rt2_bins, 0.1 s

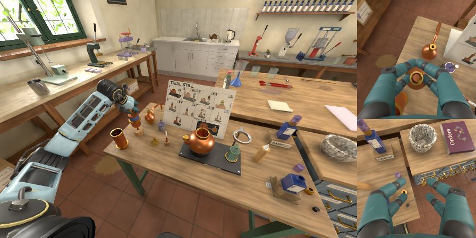R 449 -538 228, 54 -20 -82, -34 -94 0, 39, tips 19 -28 131, 19 28 131, -19 28 131, -19 -28 131. L 583 421 189, 55 15 -82, 27 -96 0, 0, tips 19 3 130, 19 -6 131, -19 -18 130, -19 18 130. Base. Head 16 41. Camera 134 23 588, 72 21 -66, 27 -96 0

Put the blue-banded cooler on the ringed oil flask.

0 128 128 128 128 128 128 165 128 128 128 128 128 128 128 128 128 128 128 128 127 128 134 128 128 128 255 128 128 128 128 128 128 128 128 128 128 128 128 128 128 128 128 128
